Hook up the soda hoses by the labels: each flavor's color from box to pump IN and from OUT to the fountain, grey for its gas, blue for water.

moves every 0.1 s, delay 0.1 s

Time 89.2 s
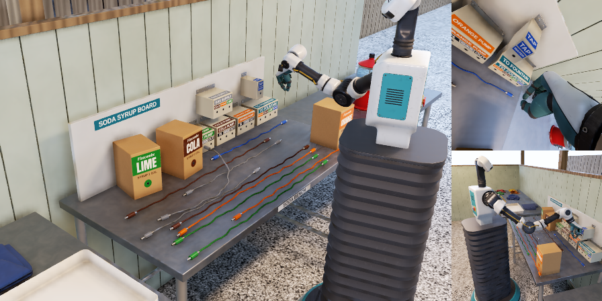C525 R576697849530594517434508574004t515533624i516560625m506543574r490540566l479539559e630673768

R500503529517496490500t500497500
R500504528517496490500
R500504528516496491500
R501503524514496493500
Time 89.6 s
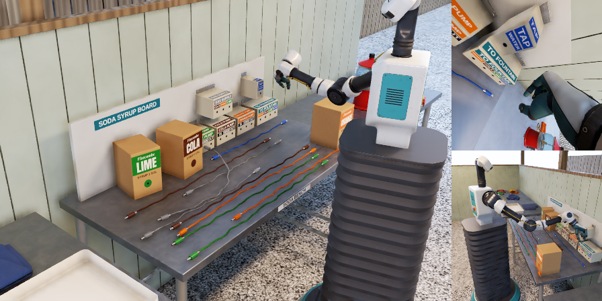C525 R576699863542582540430501571008t515530624i515564626m506544574r490540566l479539560e623670767

R501502519512497494500
R501500510507498496500
R500499502503499499500
hold
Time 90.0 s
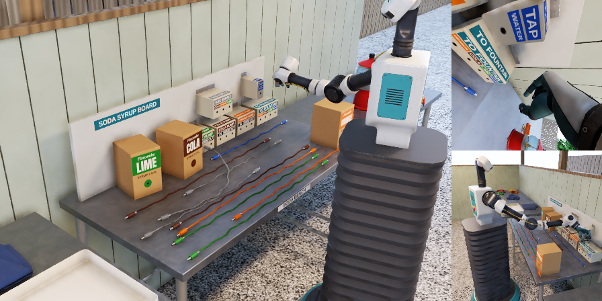C525 R576700869545574549428498569008t515530624i515564626m506544574r490540566l479539560e621669767

hold
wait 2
R502497498
R503497498
hold
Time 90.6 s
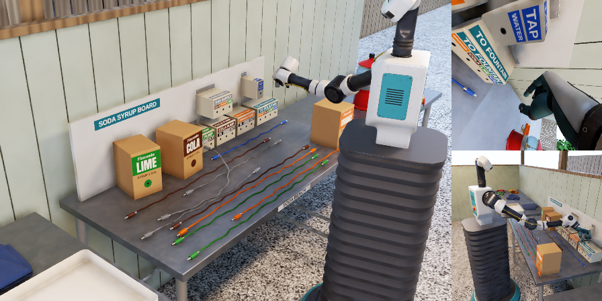C525 R576700869545574550428498569008t515530624i515564626m506544574r490540566l479539560e622669767

hold
hold
R500499498
R500505498e499505501
R501512498e500514501
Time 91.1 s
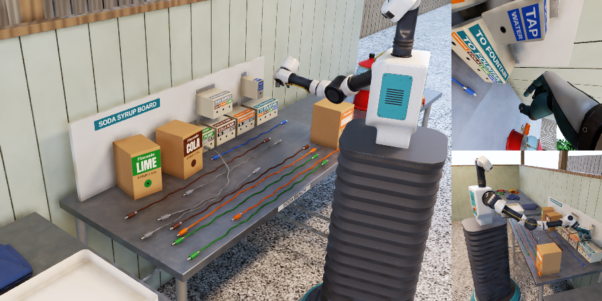C525 R576700869545574550428497569008t515530624i515564626m506544574r490540566l479539560e622670767

R501521498e500521501
R501524499e499522501
R501521499e499521501
R501518498e500521502
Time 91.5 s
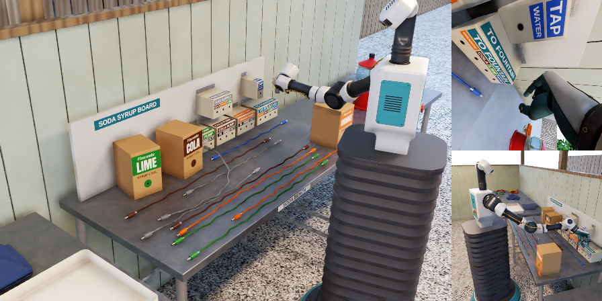C525 R577709869545574550428498569008t515530624i515564626m506544574r490540566l479539560e622677767

R501516498500500500500e500521502
R501517498e500521502
R501517499e500521502
R501517499e500522502
